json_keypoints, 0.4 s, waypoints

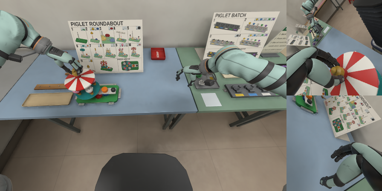R 513 -196 122, 0 0 -100, 70 71 0, 51, tips 13 8 105, 20 71 105, 5 71 106. L 504 319 187, 0 0 -100, -1 100 0, 20, tips 12 -23 104, 20 -56 105, 5 -55 105. Base. Head 1 46. Camera 170 2 518, 54 1 -84, 2 -100 0
{"right": {"points": [513.8, -195.6, 242.1, 488.6, -221.0, 122.2, 538.0, -170.7, 121.9], "thumb": [12.9, 7.9, 104.6], "index": [20.3, 70.7, 105.3], "middle": [5.4, 71.2, 105.7]}, "left": {"points": [503.8, 318.6, 307.5, 503.9, 338.9, 187.5, 504.2, 298.7, 187.4], "thumb": [12.5, -22.8, 104.1], "index": [19.6, -55.9, 105.3], "middle": [5.5, -55.4, 105.2]}, "base": [0.0, 0.0, 0.000], "head": [0.017, 0.803]}

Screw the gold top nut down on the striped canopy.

{"right": {"points": [514.1, -195.9, 241.8, 488.9, -221.1, 121.9, 538.3, -170.9, 121.6], "thumb": [12.3, 7.6, 104.6], "index": [20.3, 70.3, 105.3], "middle": [5.3, 71.4, 105.7]}, "left": {"points": [504.1, 317.6, 308.7, 494.0, 338.7, 188.9, 513.6, 298.7, 188.5], "thumb": [13.6, -20.2, 104.7], "index": [19.9, -58.0, 105.4], "middle": [5.5, -57.8, 106.0]}}
